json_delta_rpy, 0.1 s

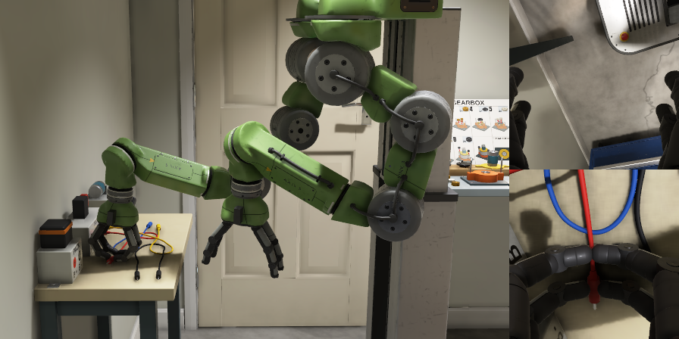R 560 -107 1, 12 -2 -99, -97 21 -12, 0, tips 18 -8 132, 18 5 132, -18 10 131, -18 -12 130. L 257 113 76, 4 -9 -100, -93 35 -7, 126, tips 18 74 147, 18 -74 147, -18 -74 147, -18 74 147. Base. Camera 282 1348 550, -4 -97 -22, -100 4 1

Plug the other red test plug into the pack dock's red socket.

{"right": {"position": {"x": 0.0, "y": 0.0, "z": 5.0}, "thumb": {"thumb_x": 0.0, "thumb_y": 1.0, "thumb_z": -1.0}, "middle": {"middle_x": 0.0, "middle_y": 0.0, "middle_z": -1.0}, "ring": {"ring_x": 0.0, "ring_y": 1.0, "ring_z": -1.0}}}
